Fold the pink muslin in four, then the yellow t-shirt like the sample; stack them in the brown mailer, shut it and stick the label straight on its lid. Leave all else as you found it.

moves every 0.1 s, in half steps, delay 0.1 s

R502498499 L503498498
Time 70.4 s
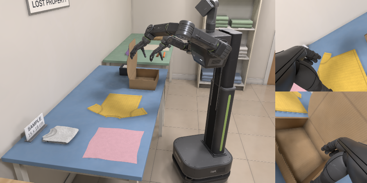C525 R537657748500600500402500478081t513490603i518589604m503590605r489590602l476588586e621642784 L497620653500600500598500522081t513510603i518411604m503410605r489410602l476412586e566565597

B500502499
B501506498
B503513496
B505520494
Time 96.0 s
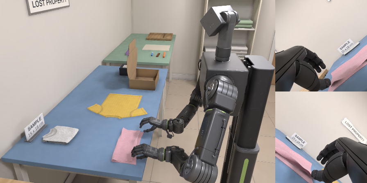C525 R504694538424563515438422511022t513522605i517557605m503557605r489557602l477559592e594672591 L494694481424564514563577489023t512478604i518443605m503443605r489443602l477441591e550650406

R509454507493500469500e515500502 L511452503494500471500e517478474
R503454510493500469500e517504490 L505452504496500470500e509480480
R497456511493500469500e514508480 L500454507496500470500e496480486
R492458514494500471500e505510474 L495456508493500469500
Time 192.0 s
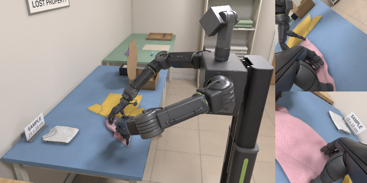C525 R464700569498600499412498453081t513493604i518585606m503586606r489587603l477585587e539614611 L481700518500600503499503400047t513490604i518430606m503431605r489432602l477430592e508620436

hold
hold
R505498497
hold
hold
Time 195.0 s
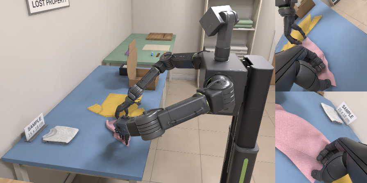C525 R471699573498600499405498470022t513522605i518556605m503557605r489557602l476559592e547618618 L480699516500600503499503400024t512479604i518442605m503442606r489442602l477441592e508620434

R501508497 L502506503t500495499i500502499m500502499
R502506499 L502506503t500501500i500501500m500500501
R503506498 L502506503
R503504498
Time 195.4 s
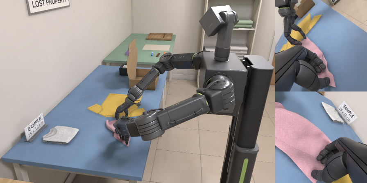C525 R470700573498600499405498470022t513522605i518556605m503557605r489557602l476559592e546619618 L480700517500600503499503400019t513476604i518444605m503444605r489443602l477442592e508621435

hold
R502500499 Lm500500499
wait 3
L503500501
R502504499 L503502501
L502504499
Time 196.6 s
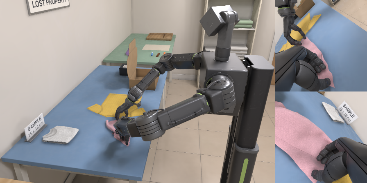C525 R470701572498600499405498470022t512522604i518556605m503557605r489557602l476559592e546619617 L481701517500600503499503400021t513477604i518444605m503444605r489443602l477442592e508622436

Lt500498500i500501500r500505500l500505500
Rt501500500 Lt501493499i500504499m500501500r500506500
Lt501492498i500505499m500502500l500505500
Lt501494499
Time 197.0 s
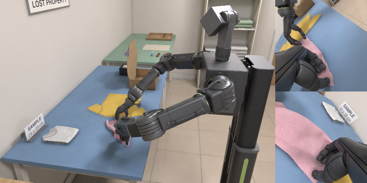C525 R471701572498600499405498470022t512522604i518556605m503557605r489557602l476559592e546619617 L481701517500600503499503400016t513474604i518446605m503444605r489448602l476446592e508622436

Lt500499500i500501500r500502500
Lt500502500l500501500
Lt500502501l500502500
Rt500504500i500496500m500495500r500495500l500495500 L501504497498500501500t501494499i500504500m500502500
Lt502482493i499510497m500505498
Rt500504500i500495500m500495500r500495500l501495500 L502506499t504471485i499517493m500509496r500501500
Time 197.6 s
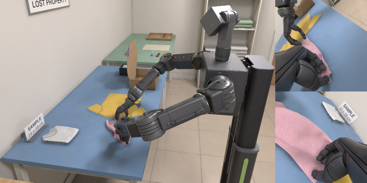C525 R471701573498600499405498470021t512523604i518555605m503556605r489556602l476558592e546619617 L481701517500600503499503400011t513471603i518448605m503446605r489450602l476449592e508622436

R502506499t500503500i500495500m500495500r500495500l501495500 Lt504476486i499516493m500509497r500502500l501502500
Rt500503500i500495500m500495500r500495500l500495500 L501504497t503484491r500503500
Rt500503500i500495500m500495500r500495500l500495500 Ll500502500
R500500500t500503500i500495500m500495500r500495500l500495500 L500500500t500511506i502499502m500498503r500505500l500505500
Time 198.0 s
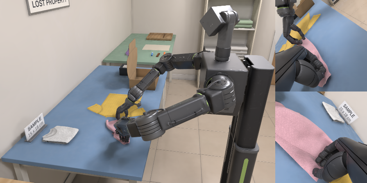C525 R471701572498600499405498470010t512527604i518549605m503549605r489549602l477551592e546619617 L481702517499600503499503400000t513457598i515453603m503454602r489452602l477451592e508622436

Rt500503500i500495500m500495500r500494500l500495500 Lt500509506i503499502m500500503r500506500l500505500
Rt500504501i500494500m500494500r500494500l500495500 Lt500507505i502500501m500501502r500506500l500506500
Ri500494499m500494500r500494500l500495500 Lt500501502i501502501m500504501r500505500l500505500
Rt500506500i500494498m500494499l500495500 Lt500498501i500502501m500504500
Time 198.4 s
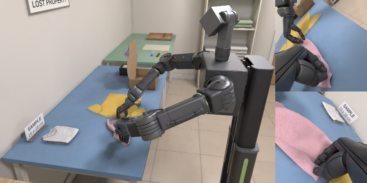C525 R470701572498600499405498470003t512528605i518544606m503544606r489542603l476544592e546619617 L480701518500600503499503400000t512465604i517453604m503454605r489458603l477456592e508622436

Rt500507498m500497498 Lt500497501i500503501m500505500
Rt502521492i498489495m501494496 Lt501495500i500505500m500506500
Rt504533483i497483491m501491494 Li500506499
Rt506538478i498479488m501489494 Lt501492498i500506498m501504499
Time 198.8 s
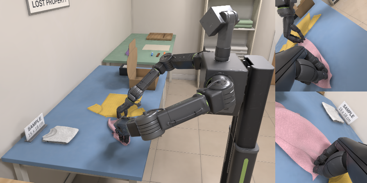C525 R470701572498600499405498470000t512531605i517541605m503540605r489538602l476540592e546619617 L480701518499600503499503400000t512464605i517455606m503459606r489461603l477460592e508622436

Rt506537478 Lt503478491i499513495m501507497
Ri497479489 Lt505466482i498519491m501509494
Lt507462477i497522489m502510494
Li496522489
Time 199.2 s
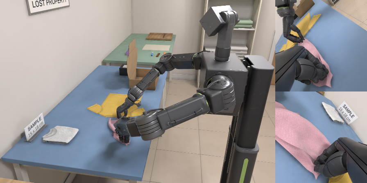C525 R470701572498600499405498470000t512533604i518541605m504540605r489538602l476540592e546619617 L480701518499600502499502400000t512459604i519458606m503463605r489461603l477460592e508622436

Rm501489494 Lm501510494
Lt507467479
R503498498 L502498496
R503494498t506536479i496479488 L502492496
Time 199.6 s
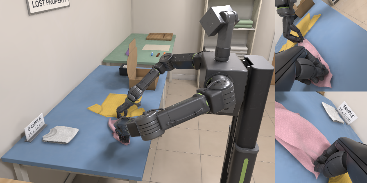C525 R470700572498600499405498470000t512533604i518540605m503539605r489538602l476540592e546619617 L480701518499600503499503400000t512456603i519459605m503463605r489461603l477460592e508622436

R505486497 L502486496
R505480497 L502478499
R506476494 L503476498
R506474494 L503474498
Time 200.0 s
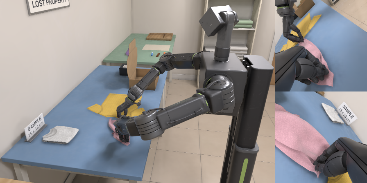C525 R471699572498600499405498470000t512535604i518540605m503540606r489538602l476540592e547618618 L480699517500600502499502400000t512455603i519459605m503463605r489461603l477460592e508620435

R506474494 L503476498
R506476494 L501476497
R506480494 L501478497t501508501i499500500m500495500r500496500l500496500
R504482495 L502482499t500508501i500499500
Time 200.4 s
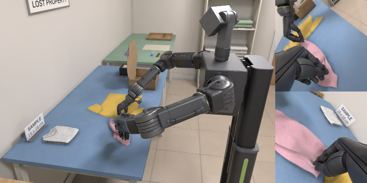C525 R471694571498600499405498470000t512535604i518540605m503540606r489538602l476540592e548616619 L481695517499600502499502400000t512455603i519459605m503463605r489461603l477460592e508618434

Lm500496501l500497500
Lt499505500i500502499
L502498499t499502499i500503499m499498501
Lt499501499
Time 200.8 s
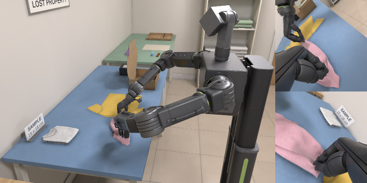C525 R472692571498600499405498470000t512535604i518540605m503540606r489538602l476540592e548615620 L481693517500600502499502400000t512459602i519456606m504461604r489458603l477456592e508617433

hold
Lt498501500
Lt498502500i500502500
hold
R500498500
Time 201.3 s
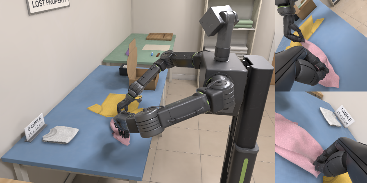C525 R472692571498600499405498470000t512535604i518540605m503540606r489538602l476540592e548615620 L480693517500600502499502400000t512459601i520457606m503462604r489457603l477456592e508617433

Li500501500
hold
Lt498502500
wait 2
L500498500500494500500t497504500i500499500m499496502r500499500l500498500
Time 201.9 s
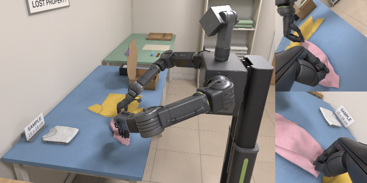C525 R471692571498600499405498470000t512535604i518540605m503540606r489538602l476540592e548615620 L480693517500600502499502400000t512459601i521458606m503462604r489457603l477456592e508617433

L498498501502488499500t497513502i501492502m499489503r500493500l499492501
R503500498500502500500 L497498502503480501500t497522502i501482503m499484503r500486500l499485500
L496498500503474501500t497523502i500482502m499484501r500483500l501488500e492474507
R502498496500504500500 L494500501501468502500t500514500i499489499m501489499r500489500l501492499
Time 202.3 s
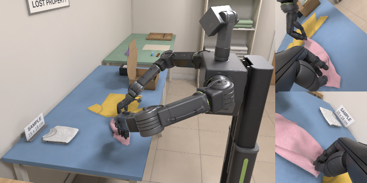C525 R471692571498600499405498470000t512535604i518540605m503540606r489538602l476540592e548615620 L480693517499600503508503400015t510475602i522446608m502449606r489448603l476445592e508616433

R504498495 L494500501500466500500t501506500m501492499r500494500l501494499
R504498495500504500500 L497500502500466500500t502501501i498497498e494484510
R506498494500504500500 L498500504502464499500i498499498l500497500
R507498491 L498500504503464501500t501499501
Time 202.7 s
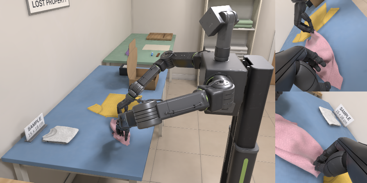C525 R472692570498600499404498472000t512535604i519540605m503540606r489538602l476540592e548616620 L478693518499600503527503404033t511484603i520438607m503440605r489439603l477438591e506610435

R507500489500504500500 L497500502503462501500
R507500489 L496502500501462502500t501499501
R508498486500504500500 L497502499501462502500
R508498486 L498504501501462502500t501499501i499501500
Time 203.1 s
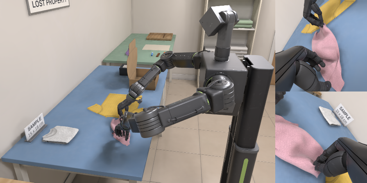C525 R473692569498600499403498474000t512535604i519540605m503540606r489538602l476540592e548616620 L477694518498600503549504413032t511483604i519439606m503439605r489439603l477437592e508616432

R509498483502504499500 L500504500503464501500
R511500479502506499500 L499508498503468501500
R513500478500508500500 L499514498501474502500
R514498473500510500500 L502528499501482502500
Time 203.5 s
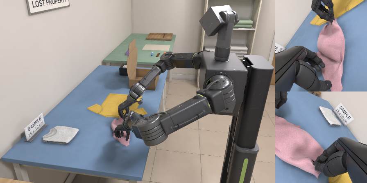C525 R474692566499600500403499477000t512536604i519540605m503540606r489538602l476540592e547617619 L477695518497600504566505425030t512482605i518440606m503439605r489439603l477437592e511623431

R515498470500512500500 L503538501
R511498475500510500500 L503530501
L502516499
R504498495
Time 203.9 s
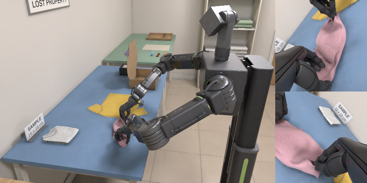C525 R476692561499600500401499483000t512536604i519540605m503540606r489538602l476540592e547620618 L477700518496600504570505429030t512482605i518440606m503439605r489439603l477437592e512629432

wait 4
L502500499
L502504499
L503506501
hold
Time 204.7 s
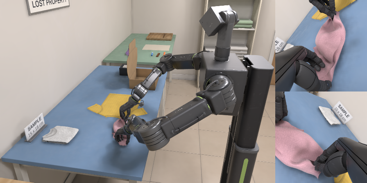C525 R476692561499600500401499483000t512536604i519540605m503540606r489538602l476540592e547620617 L477701518496600504570505429030t512482605i518440606m503439605r489439603l477437592e512629432

Lt501500500
hold
Lt502500500
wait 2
Lt503503500i500497500m501497500r500497500l500497500
L504504495t503510500i500491500m501491500r500491500l500492500
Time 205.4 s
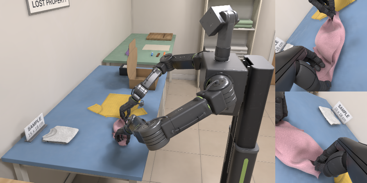C525 R476692561499600500401499483000t512536604i519540605m503540606r489538602l476540592e547620617 L477701518497600504570505429030t511482604i518440606m503439605r489439603l477437592e512629432

L506502494t503518500i500486500m500487500r501488500l500487499
L509502492t503524499i500484500m500485500r501486500l500486498
L509504492t502523498r500489499
L508504490t501516498r500494499
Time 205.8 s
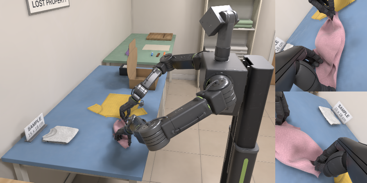C525 R476692561499600500401499483000t512536604i519540605m503540606r489538602l476540592e547620617 L477701518496600504570505429065t514500604i518423606m503424605r490424603l477421590e512629432

L508502490t500509498
L508502490t500503499
Rm502488493 L509504492t498490502i500501500m500501500r500505500l500504502
L509504492t498481504i500505501m500503500
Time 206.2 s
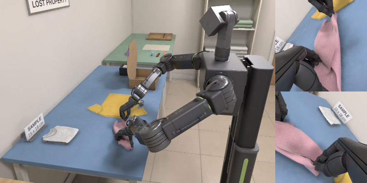C525 R476692561499600500401499483000t512536604i519540605m503540606r489538602l476540592e547620617 L479701516496600504570505429078t515511602i518421606m503421605r490420602l477420590e513630430

L509504492t499476503i500508501m500505500
L507504491r500502500
L505506492t500486501i500503500l500501500
Lt500494500r500502500l500503501
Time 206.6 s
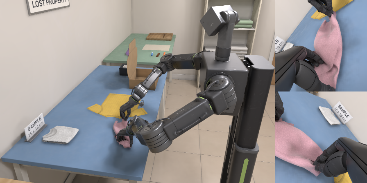C525 R476692561499600500401499483000t512536604i519540605m503540606r489538602l476540592e547620617 L480701515497600504570505429054t513493606i518428607m504425605r490425602l477424591e514630429

L502506496t500498499i500499499m500501500r500503500
Lt500501499i500498499l500502500
Lm500501500r500503500l500503500
Lt500499500i500501500m500503500r500505500l500504500
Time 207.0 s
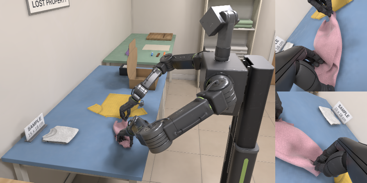C525 R476692561499600500401499483000t512536604i519540605m503540606r489538602l476540592e547620617 L480701515497600504570505429054t513493605i518427606m504426605r490428602l477427592e514630429

Lt500499500l500504500
Lt500501500
L502500499t500496500i500503500m500502500r500502500
L502488499t501484498i500509499m500505499l500501500
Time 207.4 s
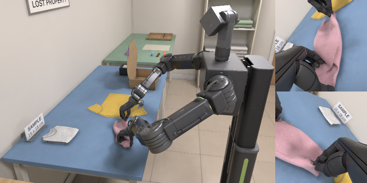C525 R476692561499600500401499483000t512536604i519540605m503540606r489538602l476540592e547620617 L480701515497600504570505429052t513493605i518428606m504429605r490433602l477432592e514630428

L501476497501502502500t502470494i500516498m500509498
L501474497501510502500t503464488i499521495m500514497r500505500l500505500
L502480496501520502500t503472488i499519495m500514497r500509500l500509500
L501488495501528502500t501486494i500513497m500512499r500511500l500511500
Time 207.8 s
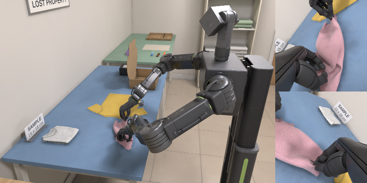C525 R476692561499600500401499483000t512536604i519540605m503540606r489538602l476540592e547620617 L480698515496600504568506427002t515460597i517448602m504441603r490437602l477435592e514628427

L500494493500526500500t497524509i501491504m500497503r500502500l500502500
Li501491503
Li500491502
hold
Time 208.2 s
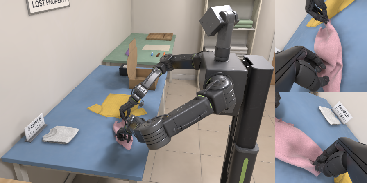C525 R476692561499600500401499483000t512536604i519540605m503540606r489538602l476540592e547620617 L480697514497600505557506418021t513476604i518443605m504442605r490441602l477440592e513624426

hold
L501498495
L503498489500502500500
L503500482501504502500
L504500479501506502500
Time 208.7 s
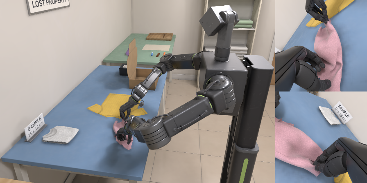C525 R476692561499600500401499483000t512536604i519540605m503540606r489538602l476540592e547620617 L480697513497600505557506418027t512480605i517441605m504441605r490440602l477439592e513623426

L502500480503506501500
L501500483502506499500
L502502487500506500500
L502506492
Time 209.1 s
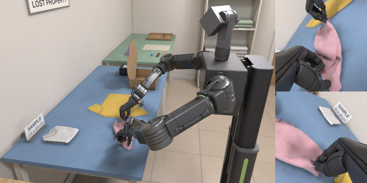C525 R476692561499600500401499483000t512536604i519540605m503540606r489538602l476540592e547620617 L480697510496600506554507416027t512481605i517441605m504441605r490440602l477439592e514622423

L502510496
L502516499500502500500
L503516501
L503514501
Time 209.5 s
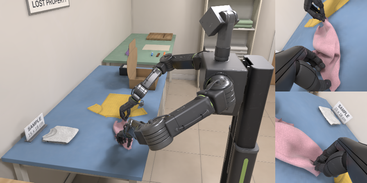C525 R476692561499600500401499483000t512536604i519540605m503540606r489538602l476540592e547620617 L480699509496600506552507415027t512481605i517441605m504441605r490440602l477439592e514622423

L503508501
hold
hold
hold
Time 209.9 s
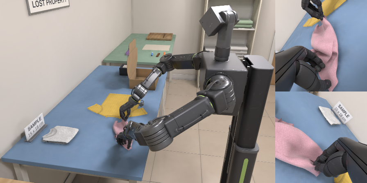C525 R476692561499600500401499483000t512536604i519540605m503540606r489538602l476540592e547620617 L480701509497600506552507415027t512481605i517441605m504441605r490440602l477439592e514623423

L502500499
L502502499
L502504499
L503504501
hold
L502506499t501500500
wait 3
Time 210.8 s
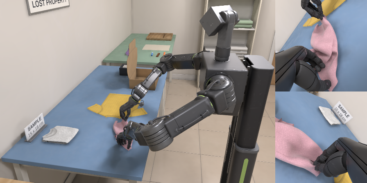C525 R476692561499600500401499483000t512536604i519540605m503540606r489538602l476540592e547620617 L480701509497600506552506415027t512481604i517441605m504441605r490440602l477439592e514623424

hold
Lt501496500i500505500m500505500r500505500l500505500
L503504501
Li500506500m500505500r500505500l500505500
Lt500496500i500506500m500505500r500505500l500506500
L502504499i500506500m500505500r500505500l500506500
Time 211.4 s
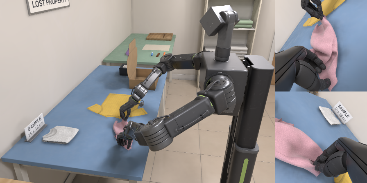C525 R476692561499600500401499483000t512536604i519540605m503540606r489538602l476540592e547620617 L480701509497600505552506415020t512478604i517446606m504446605r490445602l477444592e514623424

Lt500496501i500506500m500506500r500505500l500506500
Li500506500m500506500r500505500l500506500
L502506499t500495500i500506500m500506500r500505500l500506500
Lt500493499i500507499m500506499r500505500l501506500
